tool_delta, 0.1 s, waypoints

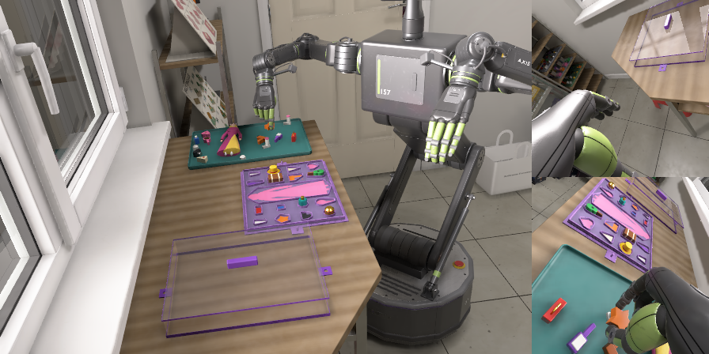R -51 681 1585, 0 100 1, -7 1 -100, 12, tips 15 28 124, 15 66 125, 7 43 64, -9 41 58, -21 41 52. L 348 520 987, 0 100 0, 65 0 76, 96, tips 15 12 123, 21 -106 124, 4 -106 125, -13 -107 122, -28 -104 102. Base. Camera 762, -5 49 87, 99 11 0

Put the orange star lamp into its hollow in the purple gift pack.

R509532504499500504488t501511497i501489497m500501499r499500499l500500500 L500500500500500500500 B500500500
